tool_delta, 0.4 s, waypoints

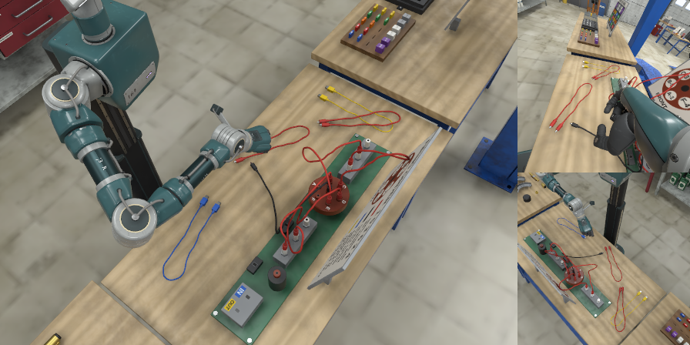R -75 1119 800, -18 95 26, 87 3 49, 13, tips 17 27 107, 17 66 108, 7 44 74, -10 40 66, -21 39 59. Base. Camera 2181, -4 85 53, 100 5 0

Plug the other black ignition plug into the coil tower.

R501522665503506504500t500499500i500500500m500500500r500500500l500500500 B500500500
